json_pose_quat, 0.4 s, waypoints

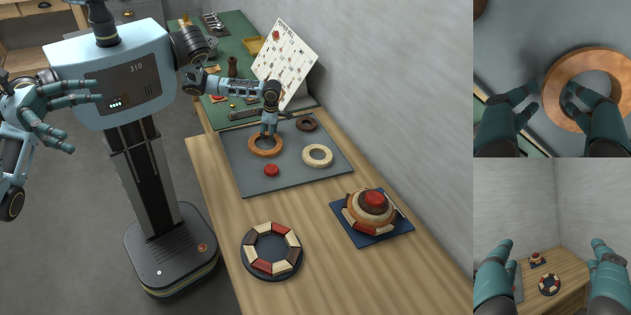R 398 -153 607, 65 76 -7, 75 -65 -11, 112, tips 19 -66 131, 19 66 131, -19 66 131, -19 -66 131. L 138 513 29, -1 0 -100, 65 -76 -1, 42, tips 19 29 131, 19 -29 131, -19 -29 131, -19 29 131. Base. Camera 957 -162 984, -59 36 -72, 54 84 -2
{"right": {"position": [0.398, -0.153, 0.607], "rotation": [0.318, -0.681, -0.268, -0.602], "gripper": 0.112, "thumb": [0.019, -0.066, 0.131], "index": [0.019, 0.066, 0.131], "middle": [-0.019, 0.066, 0.131], "ring": [-0.019, -0.066, 0.131]}, "left": {"position": [0.138, 0.513, 0.029], "rotation": [0.002, -0.939, -0.343, 0.004], "gripper": 0.042, "thumb": [0.019, 0.029, 0.131], "index": [0.019, -0.029, 0.131], "middle": [-0.019, -0.029, 0.131], "ring": [-0.019, 0.029, 0.131]}, "base": [0.000, 0.000, 0.000]}

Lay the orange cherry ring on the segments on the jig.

{"right": {"position": [0.397, -0.153, 0.607], "rotation": [0.318, -0.681, -0.268, -0.603]}, "left": {"position": [0.138, 0.513, 0.027], "rotation": [0.002, -0.939, -0.344, 0.003], "gripper": 0.035, "thumb": [0.019, 0.024, 0.131], "index": [0.019, -0.024, 0.131], "middle": [-0.019, -0.025, 0.131], "ring": [-0.019, 0.024, 0.131]}}
